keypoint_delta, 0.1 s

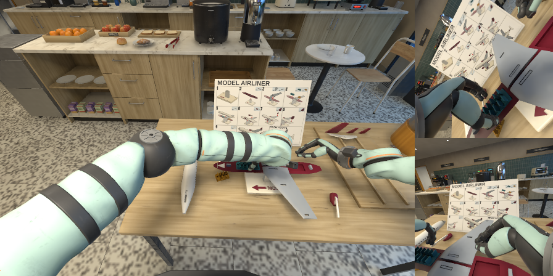R 312 460 382, -76 64 13, 17 0 98, 0, tips 12 35 103, 19 42 105, 4 41 105. L 147 501 376, -18 98 -2, -2 -3 -100, 42, tips 12 -12 105, 18 -67 106, 4 -67 105. Base. Head 0 42. Camera 630, 0 71 70, 100 0 0

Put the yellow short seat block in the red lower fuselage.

R500500500500500500500500500t501503499i499498500m500500500 L502481499500499497500499506t500500500i500500500m500500500 B500500500
